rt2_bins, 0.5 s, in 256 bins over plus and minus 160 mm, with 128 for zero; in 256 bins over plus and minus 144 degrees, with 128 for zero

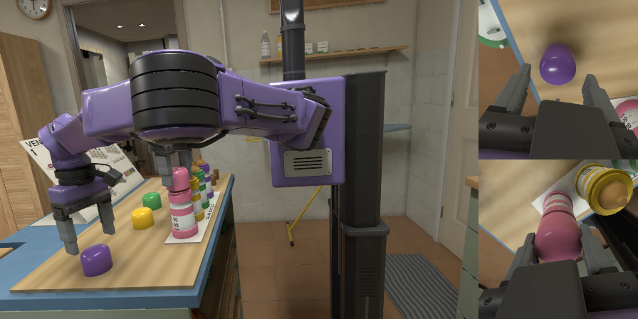R 355 166 162, 0 0 -100, -42 -91 0, 56. L 509 299 81, 0 0 -100, -39 -92 0, 72. Base. Camera 137 784 344, 10 -97 -23, -99 -8 -8

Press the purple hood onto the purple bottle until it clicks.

0 128 128 113 128 128 128 130 127 129 98 128 128 128 61 128 128 128
